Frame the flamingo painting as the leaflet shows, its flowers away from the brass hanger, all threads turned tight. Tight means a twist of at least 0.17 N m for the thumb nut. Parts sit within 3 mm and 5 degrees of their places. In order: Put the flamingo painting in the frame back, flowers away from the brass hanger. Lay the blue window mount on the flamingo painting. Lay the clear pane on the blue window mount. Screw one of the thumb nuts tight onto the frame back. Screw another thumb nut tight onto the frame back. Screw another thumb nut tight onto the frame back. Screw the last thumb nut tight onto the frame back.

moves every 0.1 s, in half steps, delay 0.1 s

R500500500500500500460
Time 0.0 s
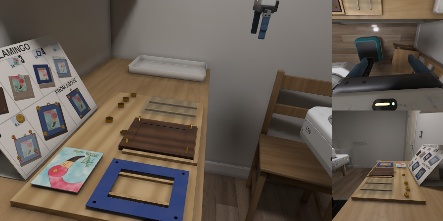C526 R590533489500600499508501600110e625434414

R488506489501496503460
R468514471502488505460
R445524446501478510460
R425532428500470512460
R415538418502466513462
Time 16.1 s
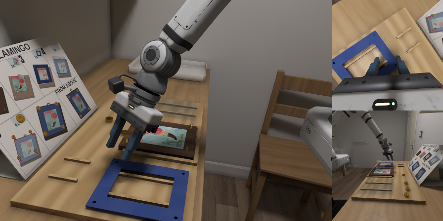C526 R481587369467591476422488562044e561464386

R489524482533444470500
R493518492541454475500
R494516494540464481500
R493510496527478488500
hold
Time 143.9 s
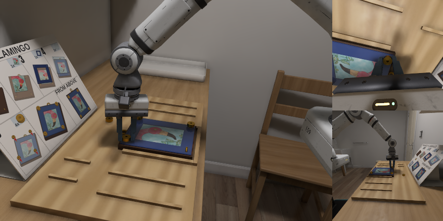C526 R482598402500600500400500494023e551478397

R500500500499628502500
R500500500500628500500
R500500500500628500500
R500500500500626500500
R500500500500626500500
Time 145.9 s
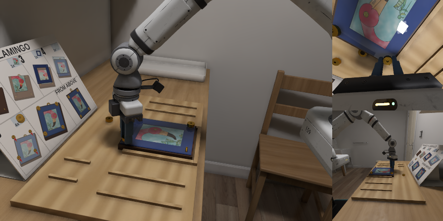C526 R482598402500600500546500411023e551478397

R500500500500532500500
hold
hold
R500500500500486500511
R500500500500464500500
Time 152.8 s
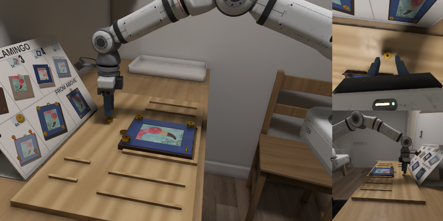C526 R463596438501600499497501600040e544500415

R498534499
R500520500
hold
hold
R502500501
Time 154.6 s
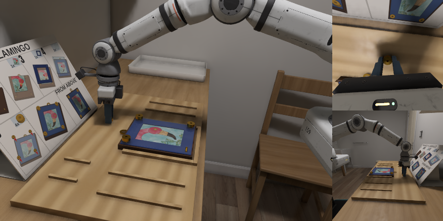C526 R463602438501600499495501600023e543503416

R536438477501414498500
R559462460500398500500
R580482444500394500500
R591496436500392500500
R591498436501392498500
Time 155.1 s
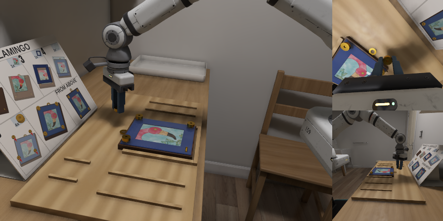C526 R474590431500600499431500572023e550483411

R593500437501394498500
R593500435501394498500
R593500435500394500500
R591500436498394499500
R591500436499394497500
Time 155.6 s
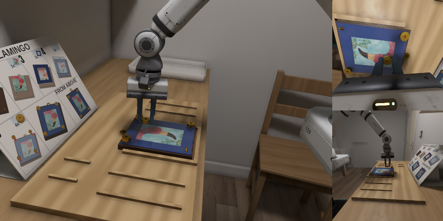C526 R497590414500600500401500488023e561465403

R591500436501394498500
R590500438500394500500
R584504444500400500500
R563516457500418500500
R539526471501440498500
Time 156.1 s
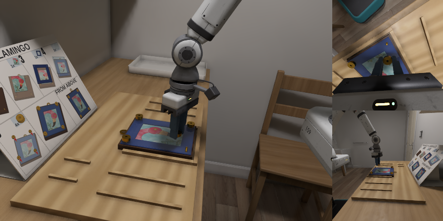C526 R520591399499600500449500414023e571455395

R519522487499466497500
hold
hold
hold
R498500499
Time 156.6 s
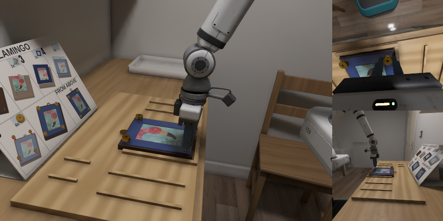C526 R525594395500600500475500403023e570455393

hold
hold
R499500497
R499504497
R499508497
R500510500
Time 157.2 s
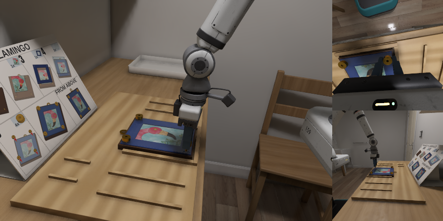C526 R525595395500600500475500403023e570455393

R500510500
R500510500
R500508500
hold
R500502500499498502500
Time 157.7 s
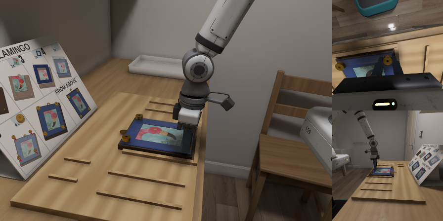C526 R525597395500600500475500403023e568457393

hold
hold
hold
R500502500500516500500
R500502500500538500500
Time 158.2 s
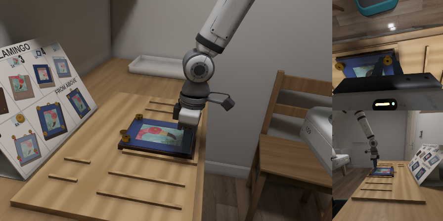C526 R525597395500600500475500403023e568457393

R500502500499574502500
R500502500499604502500
R500502500499622502500
R501502498499628502500
R501502498499628502500
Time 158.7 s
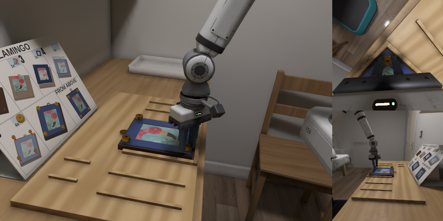C526 R525597395500600500415500448023e568457393

R501502498499628502500
R499502497497628501500
R499502497497628501500
R498502499499628502500
R498502499499628502500
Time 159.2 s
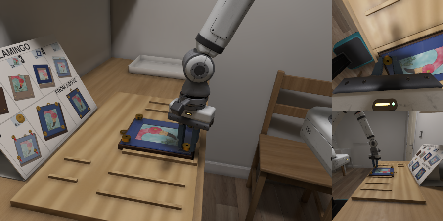C526 R525597395500600500415500552023e568457393

R498502499499628502500
R498502499499628502500
R498502499499628502500
R498502499499630502500
R498502499499630502500
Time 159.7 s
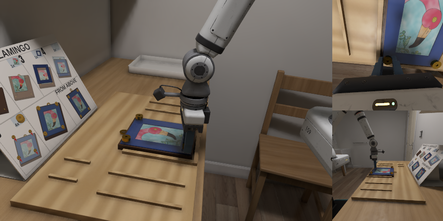C526 R525597395500600500497500600023e568457393

R498502499499628502500
R498502499499628502500
R498502499499628502500
R500502500499628502500
R500502500499628502500
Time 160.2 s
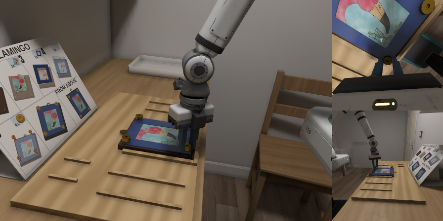C526 R525597395501600500593499538023e568457393

R500502500501628503500
R500502500501628503500
R500502500499628502500
R500502500499628502500
R500502500499628502500
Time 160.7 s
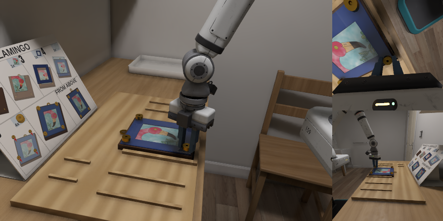C526 R525597395500600500582500443023e568457393

R500502500499620502500
R500502500499580502500
hold
R500500500500508500500
hold
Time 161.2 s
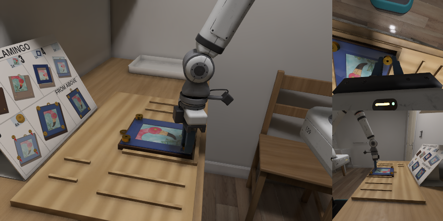C526 R525597395500600500518500402023e568457393

hold
hold
R500502500500484500511
R500502500500464500500
R500502500500426500500
R500500500502396501500
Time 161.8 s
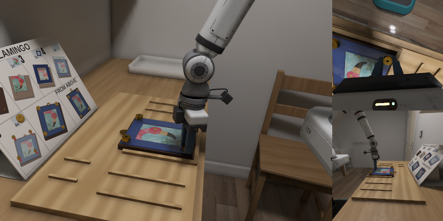C526 R525597395500600500524500403023e568457393

R500498500502378501500
R501498498501374498500
R500500500501372498500
R500500500501372498500
R502500501500374500500
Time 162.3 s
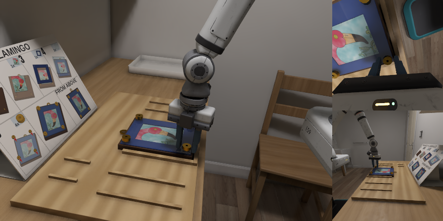C526 R525598395500600500596500472034e568457393

R500500500500374500500
R500500500500374500500
R500500500503372499500
R502500501503372499500
R500500500501372498500
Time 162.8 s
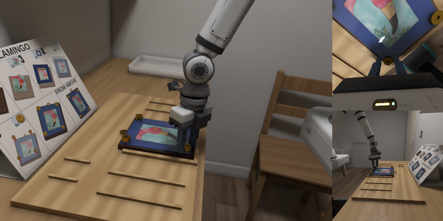C526 R525598395500600500576500565034e568457393

R500500500501374498500
R500500500500374500500
R500498500500374500500
R500498500500374500500
R500500500503374499500
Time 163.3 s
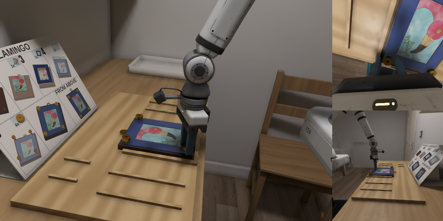C526 R525598395500600500466500594034e568457393

R500500500503372499500
R500500500501372498500
R500500500500374500500
R500500500500374500500
R500498500502374501500
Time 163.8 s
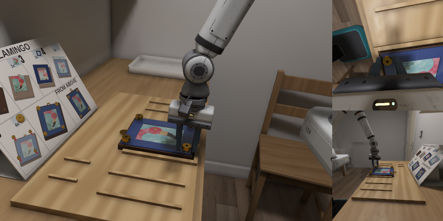C526 R525598395500600500401500513034e568457393

R500498500502372501500
R502500501500372500500
R502500501501374498500
R500500500501382498500
R501500498500422500500
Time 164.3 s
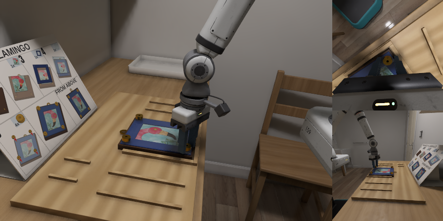C526 R525598395500600500444500417034e568457393

R500500500500466500500
hold
hold
hold
R500500500500516500481
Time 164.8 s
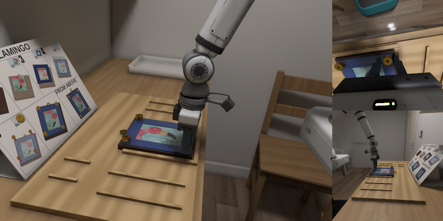C526 R525598395500600500476500403034e568457393

R500500500500538500500
R500500500499574502500
R500500500499604502500
R501498498500622500500
R501498498500626500500
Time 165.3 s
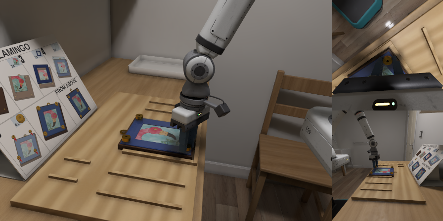C526 R525598395499600500428500431024e568457393

R501498498499628502500
R500498500497628501500
R500498500497628501500
R500498500499626502500
R500500500499626502500
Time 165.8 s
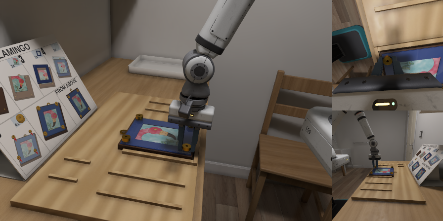C526 R525598395500600500406500534024e568457393

R500500500499628502500
R500498500499628502500
R500498500499626502500
R499498502499626502500
R499498502499628502500
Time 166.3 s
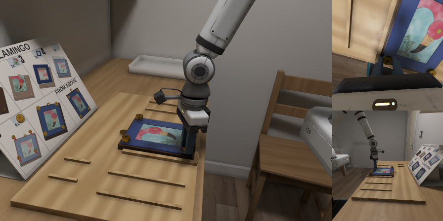C526 R525598395500600500487500599024e568457393

R499500502499628502500
R499500502499626502500
R499500502497626501500
R499500502497628501500
R499500502499628502500
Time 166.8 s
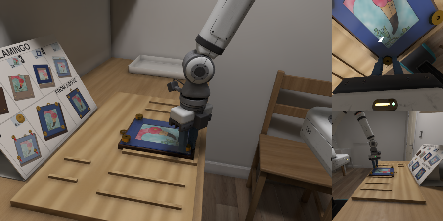C526 R525598395500600500582500557024e568457393

R499498502499628502500
R499498502499626502500
R501500503499626502500
R499500502499626502500
R500500500499628502500
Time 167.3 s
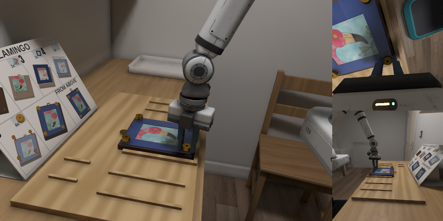C526 R525598395500600500588500452024e568457393

R502500501500628500500
R502498501500620500500
R502498501500578500500
R502498501500532500500
R500498500500506500500
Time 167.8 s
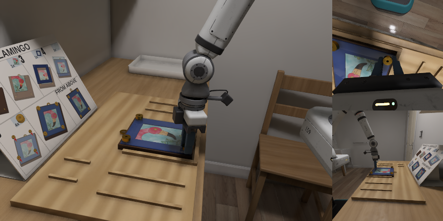C526 R525598395500600500518500402024e568457393

hold
hold
R501498498500484500510
R501498498500464500500
R500498500500426500500
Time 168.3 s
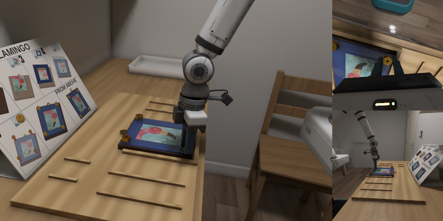C526 R525598395500600500523500403030e568457393

R500500500502396501500
R500500500502378501500
R503500499501374498500
R502500501501372498500
R499500502501372498500
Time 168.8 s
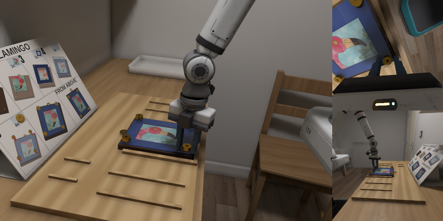C526 R525598395500600500592500461034e568457393

R500500500500372500500
R500500500500374500500
R500500500500374500500
R500500500503374499500
R500500500503372499500
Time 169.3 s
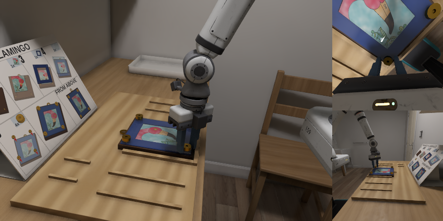C526 R525598395500600500576500564034e568457393

R500500500501372498500
R500498500501374498500
R500498500500374500500
R501498498500372500500
R502500501500372500500
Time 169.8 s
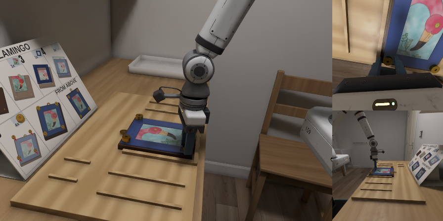C526 R524598395500600500488500599034e568457393

R500500500503374499500
R500500500502374501500
R500500500502374501500
R502500501501372498500
R502500501501372498500
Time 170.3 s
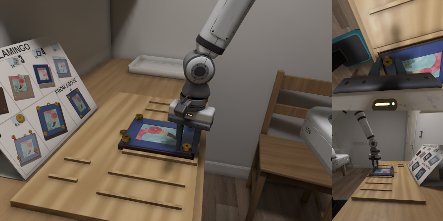C526 R525598395499600500403499524034e568457393

R500500500501372498500
R500500500502374501500
R500498500502374501500
R500498500500374500500
R500500500501382498500
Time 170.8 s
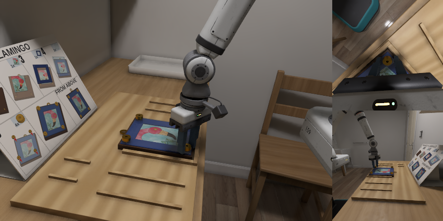C526 R525598395499600500435500424034e568457393

R500500500500422500500
R500500500500466500500
hold
R500500500
hold
R501500498500510500481
